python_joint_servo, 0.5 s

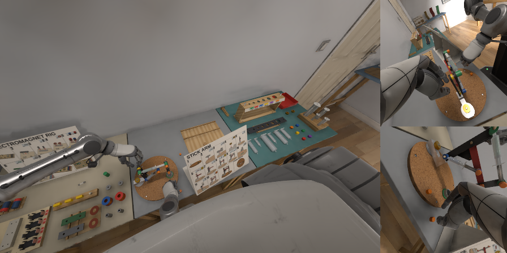R joints -4 10 -76 95 -44 -87 56, 302 -22 54, 8 -44 -90, 97 23 -3, 13, tips 15 30 134, 16 71 135, 6 47 80, -11 43 71. L joints 47 54 -69 113 94 -53 -35, 467 130 214, -21 1 -98, 6 100 0, 11, tips 16 -37 134, 25 -64 136, 7 -64 135, -11 -65 131. Torso joints 944. Base. Head -24 52. Camera 123 -29 856, 56 -25 -79, -41 -91 0
right.servo_j([-0.067, 0.183, -1.321, 1.656, -0.767, -1.523, 0.971])
right.gripper.move(0.013)
right.move_thumb(0.015, 0.030, 0.134)
right.move_index(0.016, 0.071, 0.135)
right.move_middle(0.006, 0.047, 0.080)
right.move_ring(-0.011, 0.043, 0.071)
left.servo_j([0.819, 0.937, -1.201, 1.967, 1.637, -0.931, -0.606])
left.gripper.move(0.011)
left.move_thumb(0.016, -0.037, 0.134)
left.move_index(0.025, -0.064, 0.136)
left.move_middle(0.007, -0.064, 0.135)
left.move_ring(-0.011, -0.065, 0.131)
torso.move(0.944)
base.move(0.000, 0.000, 0.000)
head.move(-0.420, 0.908)

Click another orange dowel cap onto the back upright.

right.servo_j([-0.011, 0.290, -1.305, 1.810, -0.512, -1.232, 0.871])
right.move_thumb(0.016, 0.030, 0.134)
left.move_thumb(0.017, -0.037, 0.134)
